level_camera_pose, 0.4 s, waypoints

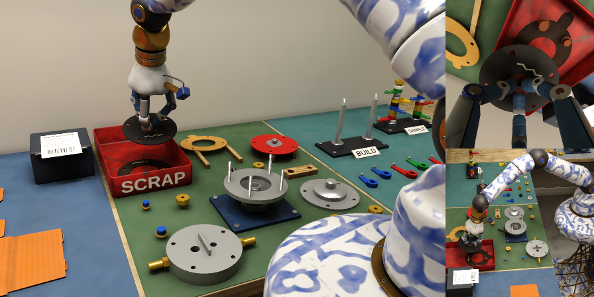R -151 320 817, -10 97 23, -92 0 -40, 9, tips 0 -13 145, 11 5 145, -11 5 145. Base. Camera 429, 1 42 91, 100 -3 0
R462580454490597523408500460009t500500500i500500500m500500500 B500500500

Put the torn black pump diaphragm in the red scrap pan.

R452595462488595528408500460000t500504499i492497496m509497495
